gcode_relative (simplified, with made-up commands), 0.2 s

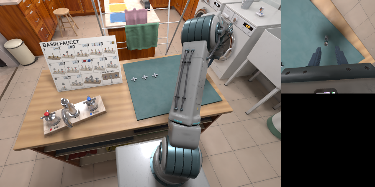R 544 -376 129, 0 0 -100, -61 -79 0, 37. Base. Camera -4 136 681, 58 -11 -80, -19 -98 0

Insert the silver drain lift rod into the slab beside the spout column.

G91 G1 X4.6 Y0.4 Z-14.3
